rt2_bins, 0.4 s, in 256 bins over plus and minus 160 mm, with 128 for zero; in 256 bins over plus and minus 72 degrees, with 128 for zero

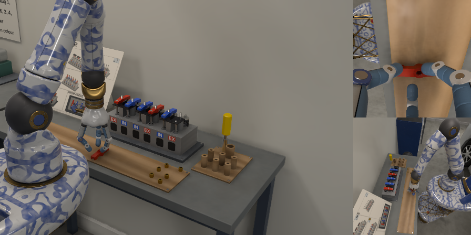R 360 59 37, 0 0 -100, 87 -49 0, 33, tips 0 -24 146, 21 12 147, -21 13 146. Base. Camera -567 -798 737, 78 46 -43, 52 -85 4

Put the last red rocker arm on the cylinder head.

0 128 128 122 128 128 128 196 128 128 128 128 128 128 128 128 128 128 128 128
